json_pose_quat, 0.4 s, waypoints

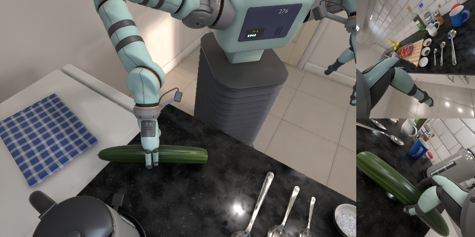R 466 -443 58, 0 0 -100, 98 -18 0, 40, tips 13 11 105, 18 63 106, 4 64 105. L 468 -8 241, 0 0 -100, -100 0 0, 81, tips 13 10 103, 18 -89 104, 3 -90 105. Camera 764 -435 576, -62 11 -78, 18 98 1
{"right": {"position": [0.466, -0.443, 0.058], "rotation": [0.000, -0.767, -0.641, 0.000], "gripper": 0.040, "thumb": [0.013, 0.011, 0.105], "index": [0.018, 0.063, 0.106], "middle": [0.004, 0.064, 0.105]}, "left": {"position": [0.468, -0.008, 0.241], "rotation": [0.000, 0.708, -0.707, -0.002], "gripper": 0.081, "thumb": [0.013, 0.010, 0.103], "index": [0.018, -0.089, 0.104], "middle": [0.003, -0.090, 0.105]}}

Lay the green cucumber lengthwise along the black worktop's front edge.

{"right": {"position": [0.449, -0.395, 0.061], "rotation": [0.000, -0.809, -0.587, 0.002], "gripper": 0.025, "thumb": [0.014, 0.027, 0.102], "index": [0.017, 0.054, 0.104], "middle": [0.004, 0.059, 0.104]}, "left": {"position": [0.468, -0.007, 0.241], "rotation": [0.000, 0.708, -0.707, -0.001]}}
